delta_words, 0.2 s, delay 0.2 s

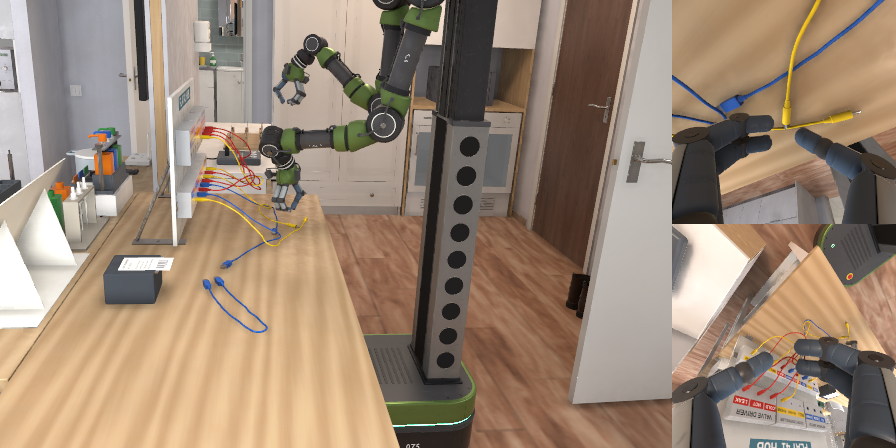R -169 296 2275, -19 94 -28, 83 0 -56, 20, tips 0 -19 130, 12 18 131, -12 18 131. L -120 574 1853, 7 99 -8, 55 3 84, 21, tips 0 19 129, 12 -18 130, -12 -19 131. Base. Camera 1429, 1 31 95, 100 -5 0

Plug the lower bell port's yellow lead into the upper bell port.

R right 0t500500500i500500500m500500500 L right 1 down 13 ccw 1 open 1t500500500i500500500m500500500 B500500500
